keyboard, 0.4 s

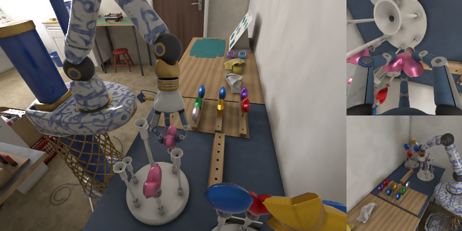R -39 392 368, -5 95 -31, 76 24 60, 39, tips 0 -28 147, 23 13 147, -24 14 147. Base. Camera 600, -4 64 77, 100 7 0

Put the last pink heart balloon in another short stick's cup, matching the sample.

> z15 thumb 0 -10 0 index 11 6 0 middle -11 6 0
